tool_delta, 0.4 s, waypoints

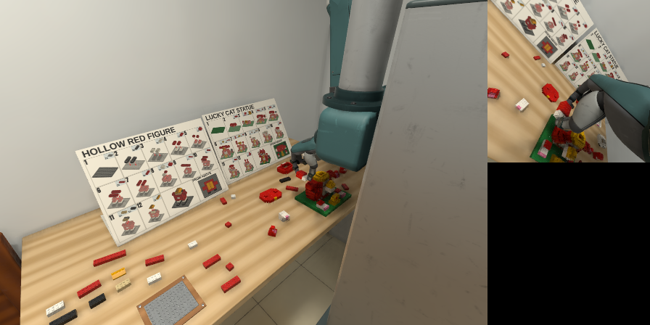R 172 370 614, 10 99 11, -61 -3 79, 19, tips 15 22 125, 15 68 126, 6 45 63. Base. Camera 533, -1 47 88, 100 3 0

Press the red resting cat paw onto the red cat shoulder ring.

R500500500500500500485t501511498i501489498m500500500 B609500498
